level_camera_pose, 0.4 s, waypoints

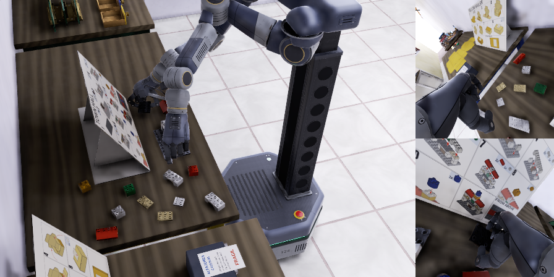R -231 1214 1451, 0 100 0, -100 0 -4, 26, tips 17 18 107, 17 75 108, 6 44 68, -10 40 60, -21 40 54. L -98 1060 1043, 0 100 0, 6 0 100, 34, tips 15 -13 110, 15 -80 111, 6 -44 74, -10 -40 66, -21 -39 59. Base. Camera 1243, 1 69 73, 100 -1 0
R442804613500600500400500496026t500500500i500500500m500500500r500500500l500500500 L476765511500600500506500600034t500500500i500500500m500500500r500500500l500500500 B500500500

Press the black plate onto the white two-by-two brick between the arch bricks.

R457794594500600500402500479011t500505498i501494498m500500497r500501498l500500498 L476765511500600500506500600035l501500500
